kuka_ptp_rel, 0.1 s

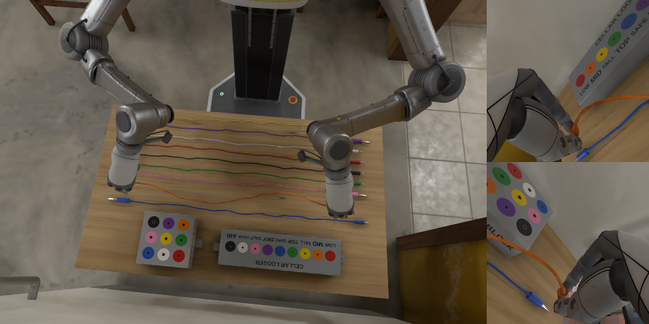R joints 28 47 -42 114 10 -91 47, 623 -336 127, 1 -38 -93, 100 -5 3, 2, tips 16 37 135, 17 64 136, 7 49 69, -11 46 61. L joints 38 46 -58 111 12 -91 61, 632 274 106, 1 38 -93, -100 -6 -4, 0, tips 17 -38 135, 17 -62 136, 7 -48 70, -11 -46 62. Torso joints 831. Base. Camera 829 27 1045, -31 -4 -95, -10 99 -1

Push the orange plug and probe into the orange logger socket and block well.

R: PTP_REL {A1 0.68, A2 -0.14, A3 1.55, A4 0.26, A5 3.03, A6 0.68, A7 1.32}
R: GRIP(0.0)
L: PTP_REL {A1 -0.04, A2 0.22, A3 2.13, A4 -0.16, A5 2.20, A6 1.99, A7 0.49}
SET_torso({t1 1.0})
